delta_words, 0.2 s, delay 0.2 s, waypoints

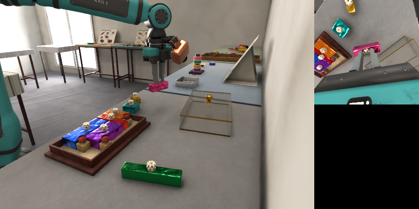R 3 197 755, 1 100 -1, 77 -1 64, 20. Camera 1137, 0 38 93, 100 1 0

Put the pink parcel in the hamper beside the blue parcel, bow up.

R left 70 up 10 near 90 tipnear 1 cw 18 close 20
